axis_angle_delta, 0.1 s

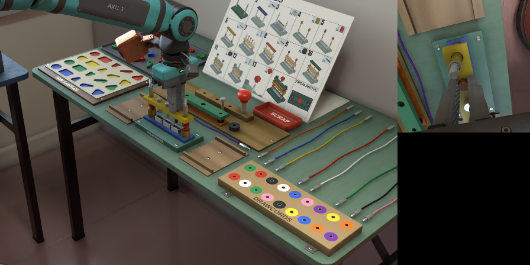R 677 4 89, 0 0 -100, -100 -4 0, 12. Base. Camera -113 -1031 811, 55 65 -52, 77 -64 1

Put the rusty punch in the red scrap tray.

position: 0.0 -0.1 0.2; rotation: 0.00 0.00 -1.00 17.5; gripper: 0.7
base: 0.0 0.0 0.0
